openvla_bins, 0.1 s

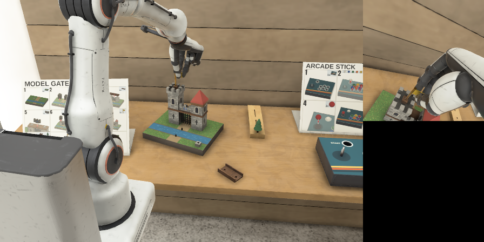R -6 -195 1318, -7 77 63, 48 -53 70, 0, tips 21 56 176, 33 75 177, 9 75 177, -14 61 80, -31 59 72. Base. Camera 794, -1 -85 -53

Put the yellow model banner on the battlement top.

128 130 129 128 128 128 0 128 128 128 128 128 128 128 128 128 128 128 128 128 128 128 128 128 128
